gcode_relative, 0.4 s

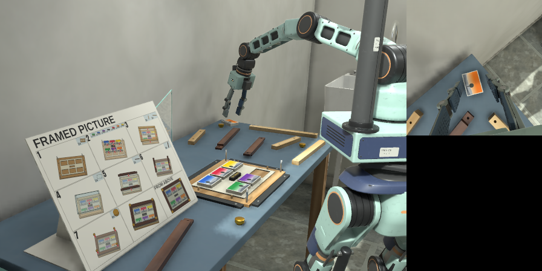R 745 292 58, 27 16 -95, 46 -89 -2, 61. Base. Camera -1103 680 516, 95 -13 -29, -13 -99 2

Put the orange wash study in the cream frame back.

G91 G1 X-5.1 Y6.0 Z-10.8 A0.0 B0.0 C0.4 S61.1
